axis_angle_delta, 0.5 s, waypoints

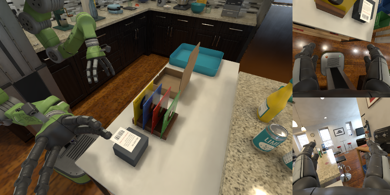R 613 -280 1187, 84 -44 32, -37 -89 -27, 126, tips 18 -74 147, 18 74 147, -18 74 147, -18 -74 147. L 355 136 1028, 36 -30 -88, 1 -94 33, 126, tips 18 74 147, 18 -74 147, -18 -74 147, -18 74 147. Base. Camera 777 -323 1443, -26 67 -69, 93 38 2

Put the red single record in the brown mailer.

right position: 0.1 -0.2 -0.6; rotation: 0.28 0.86 -0.42 1.8; thumb: 0.0 0.0 0.0; index: 0.0 0.0 0.0; middle: 0.0 0.0 0.0; ring: 0.0 0.0 0.0
left position: 0.0 0.0 0.0; rotation: 0.09 -1.00 -0.02 0.1
